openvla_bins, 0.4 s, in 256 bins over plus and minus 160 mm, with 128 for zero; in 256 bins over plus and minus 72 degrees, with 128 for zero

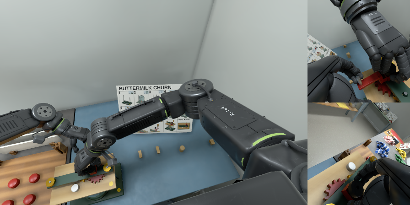R -226 240 533, 2 61 79, -89 37 -26, 33, tips 10 18 104, 20 65 106, 5 62 105, -8 34 50, -18 33 45. L -263 189 568, 11 90 41, -97 19 -15, 39, tips 12 -13 104, 20 -65 106, 5 -64 104, -8 -33 55, -18 -33 50. Base. Camera 808, 0 -62 -79

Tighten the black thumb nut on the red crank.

126 129 127 127 116 113 80 129 135 127 128 124 128 128 126 128 128 128 131 128 128 131 128 128 128 128 128 128 126 128 128 128 128 128 128 128 127 129 128 128 128 128 128 128 128 128 128
